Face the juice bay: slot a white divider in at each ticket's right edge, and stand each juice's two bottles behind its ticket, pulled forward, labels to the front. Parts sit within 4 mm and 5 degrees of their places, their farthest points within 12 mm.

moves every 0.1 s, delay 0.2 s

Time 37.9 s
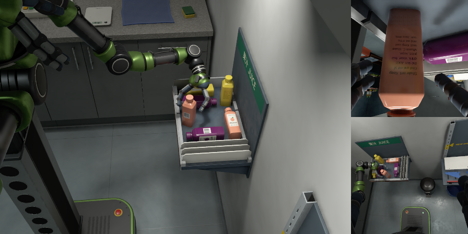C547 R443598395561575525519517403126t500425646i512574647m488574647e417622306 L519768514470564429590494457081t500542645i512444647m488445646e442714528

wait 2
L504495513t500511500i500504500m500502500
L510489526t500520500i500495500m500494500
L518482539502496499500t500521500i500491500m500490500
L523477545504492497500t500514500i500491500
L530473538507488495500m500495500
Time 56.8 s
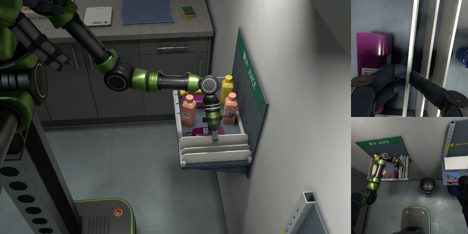C547 R443598395561575525519517403126t500425646i512574647m488574647e416622306 L539768474511599501508501400000t500506644i512491646m488491646e446714503

L478445523504494497500
L481449534504495498500
L483454542504496499500
L485458549
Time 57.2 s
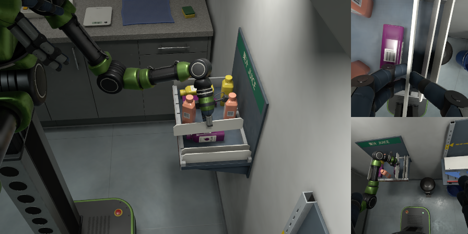C547 R442598395561575525519517403126t500425646i512574647m488574647e417622306 L532747481515599507514504401000t500506644i512491646m488491646e439717504

L488462553502499501500
L493468557502500501500
L500475560503501502500
L508486562503502502500
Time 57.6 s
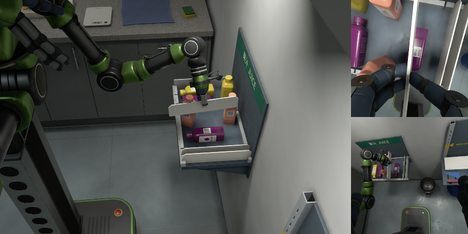C547 R443598395561575525519517403126t500425646i512574647m488574647e417622306 L528737496515599509515506401000t500506644i512491646m488491646e439717509

L515498561502503503500
L520513556501504503500
L521524548501504503500
L516531534501504502500
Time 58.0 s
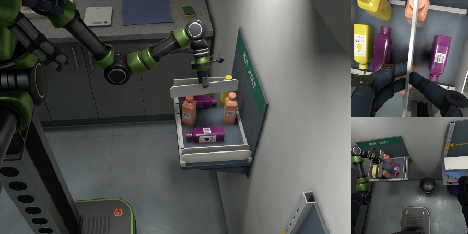C547 R442598395561575525519517403126t500425646i512574647m488574647e417622306 L533735516512599511512509401000t500506644i512491646m488491646e446714516

L509532520501503501500
L503523509
L500512504500501500500
hold
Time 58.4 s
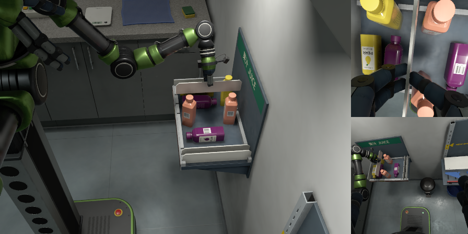C547 R443598395561575525519517403126t500425646i512574647m488574647e416622306 L537745524510599511508510401000t500506644i512491646m488491646e448712519

hold
hold
hold
Lt500474484
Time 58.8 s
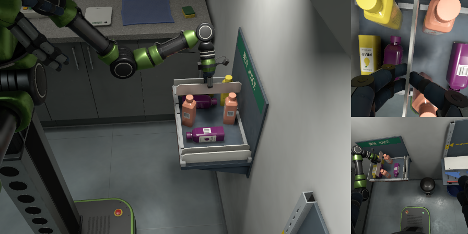C547 R442598395561575525519517403126t500425646i512574647m488574647e417622306 L537746525510599511508510401000t500506644i512491646m488491646e448711520

L499502501
L499507501
L500516501499500500500
L501524501
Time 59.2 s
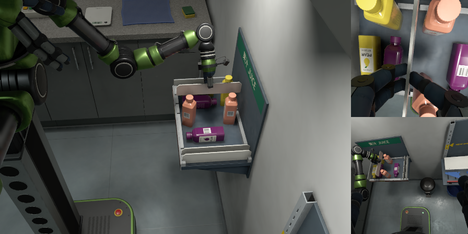C547 R443598395561575525519517403126t500425646i512574647m488574647e417622306 L537747525510599511508510401000t500506644i512491646m488491646e448712520

L501531502
L500536502
L500539501
L500539501i500526485m500524486
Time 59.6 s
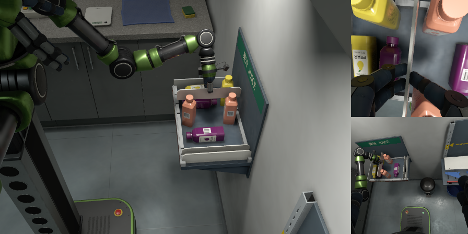C547 R443598395561575525519517403126t500425646i512574647m488574647e417622306 L538756525510599510508509401000t500506644i512491646m488491646e447712520

L500536501
L499531501
L499523501
hold
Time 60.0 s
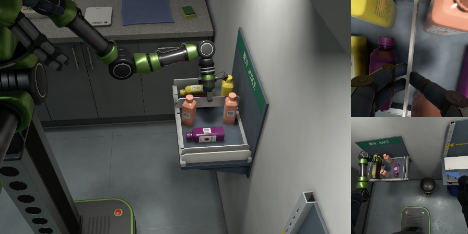C547 R443598395561575525519517403126t500425646i512574647m488574647e417622306 L538770525510599510508509401000t500506644i512491646m488491645e447712519

hold
hold
hold
L498502501500499499500
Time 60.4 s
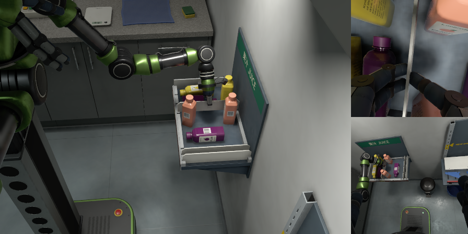C547 R443598395561575525519517403126t500425646i512574647m488574647e417622306 L539772525510599510508509401000t500506644i512491646m488491645e447713519

L498505501
L498507501
L498507501
L499508501
L499508500
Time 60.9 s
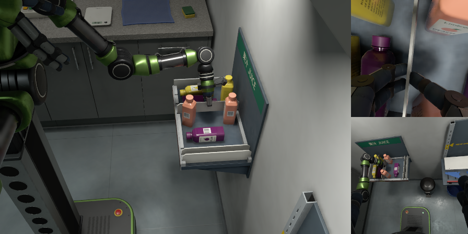C547 R443598395561575525519517403126t500425646i512574647m488574647e417622306 L538774525511599510509509401000t500506644i512491646m488491645e446713519

hold
hold
L499502501
hold
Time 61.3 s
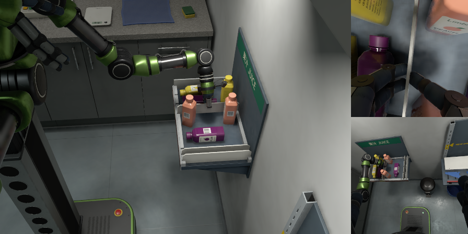C547 R442598395561575525519517403126t500425646i512574647m488574647e417622306 L538776525511599510509509401000t500506644i512492646m488491645e446713519

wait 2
L499505501
L499509501t500475485i500526485
L499512501
L499513501
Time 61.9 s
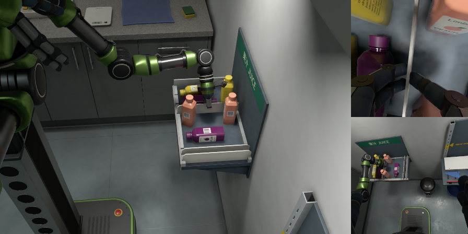C547 R442598395561575525519517403126t500425646i512574647m488574647e417622306 L538777525511599510509509401000t500506644i512492646m488491645e447713519

L499513501
L499512500
hold
hold
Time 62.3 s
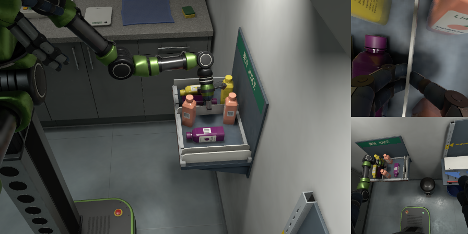C547 R442598395561575525519517403126t500425646i512574647m488574647e417622306 L538780525511599510509509401000t500506644i512492646m488492645e447712519

L498507501499500500500
hold
hold
hold
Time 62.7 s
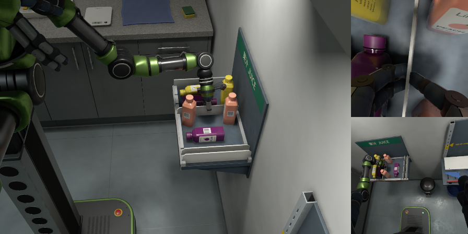C547 R442598395561575525519517403126t500425646i512574647m488574647e417622306 L538780525512599510509509401000t500506644i512492646m488491645e447712519

Lt500487493i500514493m500513494
Lt500501500i500501500m500501500
Lt500502500i500499500m500499500
Lt500503500i500498500m500498500
L499503500t500503500i500497500m500497500
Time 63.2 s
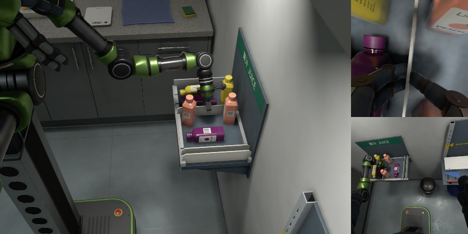C547 R442598395561575525519517403126t500425646i512574647m488574647e417622306 L538780525512599510509509401000t500507644i512491646m488490646e447713520

Lt500506500i500495500m500494500
Lt500507501i500495501m500494501
Lm500497501
hold
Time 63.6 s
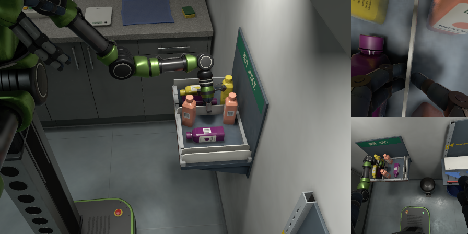C547 R443598395561575525519517403126t500425646i512574647m488574647e416622306 L539782525511599510509509401009t500512644i512487646m488486646e447713519

hold
hold
hold
hold
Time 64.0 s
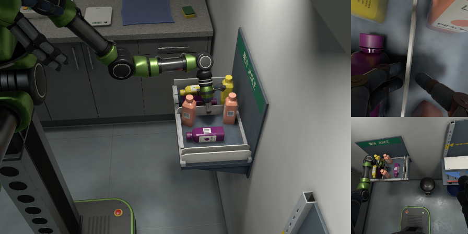C547 R442598395561575525519517403126t500425646i512574647m488574647e417622306 L538782525511599510509509401015t500516645i512484647m488484646e447713519

hold
hold
hold
L499486501500500499500t500505500i500495500m500496500
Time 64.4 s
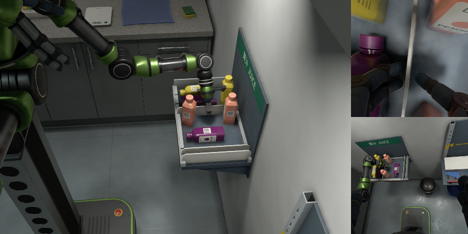C547 R443598395561575525519517403126t500425646i512574647m488574647e416622306 L538782525511599509509509401015t500516645i512484647m488484646e447713519

L499474499500501497500t500513500i500487500m500487500
L500468491500501491500t500521500i500479500m500479500
L500470480501501485500t500521500i500479500m500478500
L502475464500501481500m500485500
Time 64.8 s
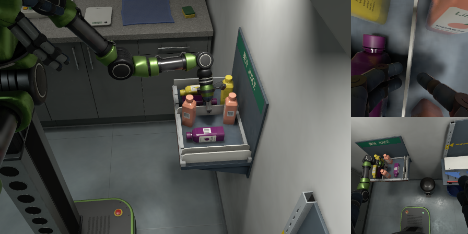C547 R443598395561575525519517403126t500425646i512574647m488574647e417622306 L538777525513599510508508401029t500524645i512477647m488478647e444714519

L502480451500502479500
L501486441499502479500
L497492438499502480500
L489499443498502479500
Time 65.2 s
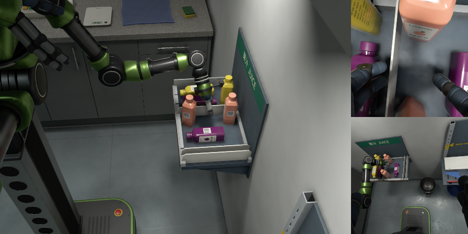C547 R442598395561575525519517403126t500425646i512574647m488574647e417622306 L540768510536593509508507401064t500541645i512460647m488460647e432720513

L482507452497502479500
L480514467497502480500
L482518480497501484500
L488514492498501489500
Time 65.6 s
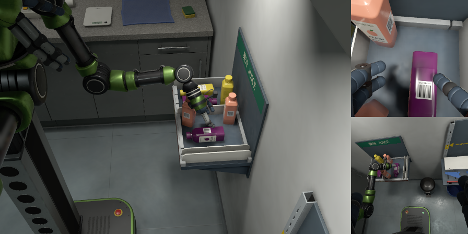C547 R443598395561575525519517403126t500425646i512574647m488574647e417622306 L537769493554584507508503400065t500542645i512460647m488459647e417725509

hold
L498503500
hold
hold
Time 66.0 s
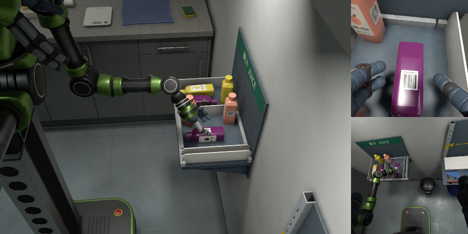C547 R442598395561575525519517403126t500425646i512574647m488574647e417622306 L534773490564577505507501400065t500542645i512460647m488459647e411726509

hold
L498510501499499500500
L498520500
L498528500
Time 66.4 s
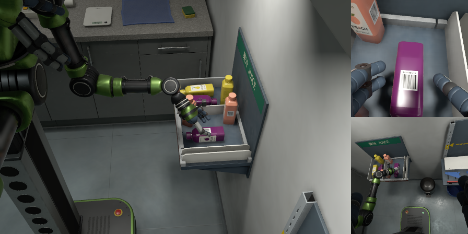C547 R443598395561575525519517403126t500425646i512574647m488574647e417622306 L534773490564577505507500400065t500542645i512460647m488459647e411726509

L499528500
L499523501
L499517501
hold
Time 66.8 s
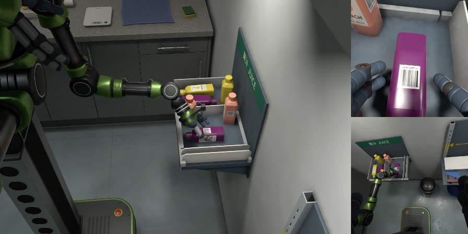C547 R442598395561575525519517403126t500425646i512574647m488574647e417622306 L534782489564577505508500400065t500542645i512460647m488459647e412726509

hold
hold
L499500501
hold
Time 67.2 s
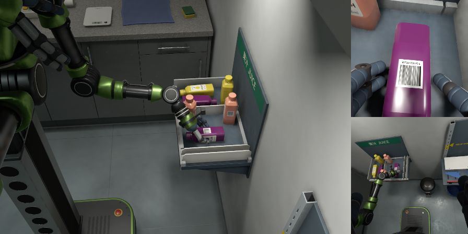C547 R442598395561575525519517403126t500425646i512574647m488574647e417622306 L534785489564577505508500400065t500542645i512460647m488459647e412726509

hold
Lt500491500i500508500m500508500
Lt500488500i500512500m500512500
Lt500488500i500512500m500512500
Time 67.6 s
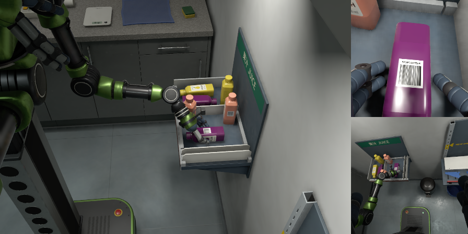C547 R443598395561575525519517403126t500425646i512574647m488574647e417622306 L534785489564577505508500400065t500541645i512460647m488460647e412725509

Lt500496500i500503500m500503500
Lt500491498i500506498m500506498
Lt500481494i500514496m500514496
Lt500474491i500521494m500520494
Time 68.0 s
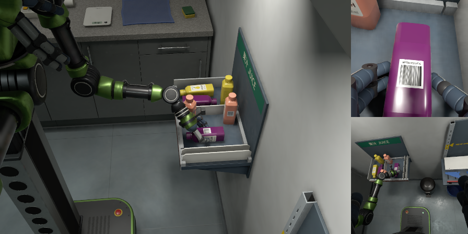C547 R442598395561575525519517403126t500425646i512574647m488574647e417622306 L534786489564577505508500400047t500532645i512468646m488468646e412725509

Li500520495
Lt500474491i500522494m500522494
Lt500475492
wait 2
L499492501
L499485501501501500500
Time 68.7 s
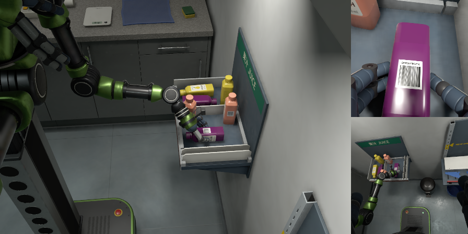C547 R443598395561575525519517403126t500425646i512574647m488574647e417622306 L534786489564577505508500400044t500530644i512469646m488469646e412726509

L501483500506504502500
L503485499511508503500
L505488498515511505500
L508488498517514505500
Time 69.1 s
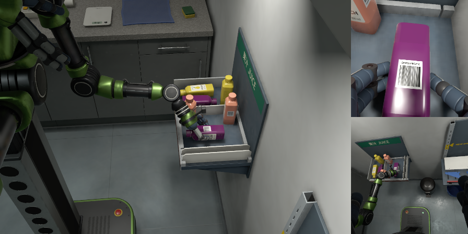C547 R443598395561575525519517403126t500425646i512574647m488574647e417622306 L534782489563578506504505400044t500530644i512469646m488469646e413725508

L508489497518515506500
L509489497518515506500
L509490497518515507500
L509490497518516507500
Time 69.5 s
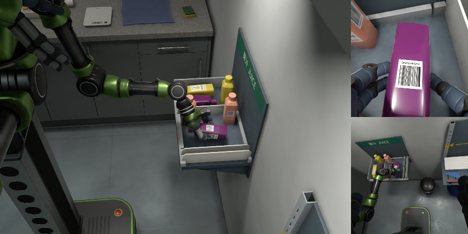C547 R443598395561575525519517403126t500425646i512574647m488574647e417622306 L537779488559580512487525404044t500530644i512469646m488469646e420724507

L508490498518516507500
L508490498518516507500
L507490498518516507500
L507491499517516508500
